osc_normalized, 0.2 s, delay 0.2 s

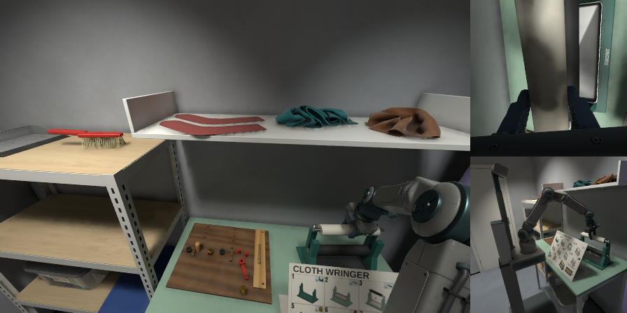R 588 -252 229, 31 4 -95, -94 -11 -31, 44. Base. Camera 16 160 807, 90 10 -42, 11 -99 0

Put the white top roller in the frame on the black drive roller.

[0.002, -0.002, -0.159, 0.000, 0.000, 0.000, 0.39, 0.000, 0.000, 0.000]
